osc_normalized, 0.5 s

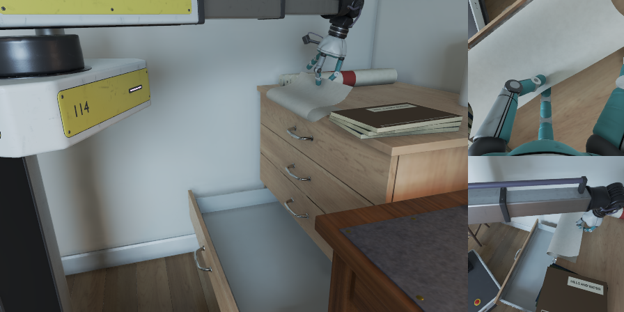R 495 759 914, -27 7 -96, 55 83 -10, 71, tips 0 -9 147, 97 56 127, -8 5 147. Camera 462 -471 1100, -20 91 -35, 98 21 -2

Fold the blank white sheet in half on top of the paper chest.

[0.001, 0.001, -0.303, -0.001, -0.005, 0.000, 0.03, 0.000, 0.000, 0.000, 0.000, 0.000, 0.000, 0.000, 0.000, 0.000]
